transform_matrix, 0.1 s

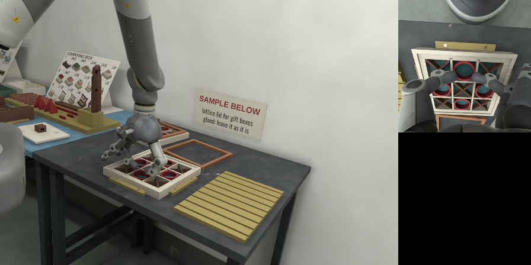R 463 178 35, 0 -1 -100, -49 87 -1, 30, tips 0 -28 158, 30 124 158, 0 26 160, -30 125 157. Camera 175 -613 447, 49 81 -31, 87 -48 11
matrix: -0.869 -0.494 0.001 0.463 -0.494 0.869 -0.008 0.178 0.003 -0.007 -1.000 0.035; gripper: 0.030; thumb: 0.000 -0.028 0.158; index: 0.030 0.124 0.158; middle: 0.000 0.026 0.160; ring: -0.030 0.125 0.157

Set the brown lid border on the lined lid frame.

matrix: -0.869 -0.494 0.000 0.464 -0.494 0.869 -0.008 0.178 0.004 -0.007 -1.000 0.038; gripper: 0.022; thumb: 0.000 -0.025 0.158; index: 0.030 0.125 0.157; middle: 0.000 0.022 0.160
